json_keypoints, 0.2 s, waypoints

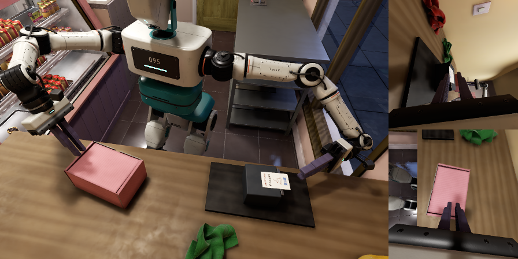R 535 -70 173, 2 38 -93, 100 4 4, 12. L 274 621 107, 77 -63 -11, 8 -7 99, 24. Base. Camera 811 452 767, -63 -27 -73, -40 91 1
{"right": {"points": [532.1, -115.5, 284.4, 518.9, -71.1, 172.5, 550.9, -69.8, 173.8]}, "left": {"points": [181.7, 696.9, 119.5, 275.5, 619.4, 128.5, 271.9, 622.3, 85.1]}, "base": [0.0, 0.0, 0.000]}

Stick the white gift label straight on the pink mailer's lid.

{"right": {"points": [533.1, -115.6, 284.6, 519.2, -71.3, 172.8, 551.3, -70.0, 174.0]}, "left": {"points": [188.3, 693.5, 109.8, 281.6, 615.5, 118.5, 277.9, 618.5, 75.1]}}
